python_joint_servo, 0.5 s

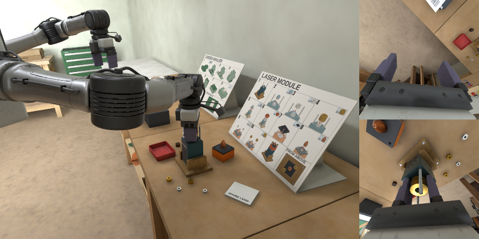R joints 72 82 -83 100 86 -80 -102, 432 -530 125, 0 0 -100, -86 -50 0, 34. L joints 103 6 -85 94 103 -96 89, 441 -81 330, 0 0 -100, 0 -100 0, 94. Torso joints 361. Base. Camera -127 -963 495, 69 60 -40, 63 -77 -6
right.servo_j([1.263, 1.434, -1.455, 1.750, 1.496, -1.396, -1.777])
right.gripper.move(0.034)
left.servo_j([1.792, 0.104, -1.478, 1.638, 1.799, -1.669, 1.556])
left.gripper.move(0.094)
torso.move(0.361)
base.move(0.000, 0.000, 0.000)

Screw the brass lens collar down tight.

right.servo_j([1.296, 1.431, -1.490, 1.746, 1.503, -1.390, -0.842])
right.gripper.move(0.026)
left.servo_j([1.793, 0.104, -1.478, 1.637, 1.800, -1.670, 1.555])
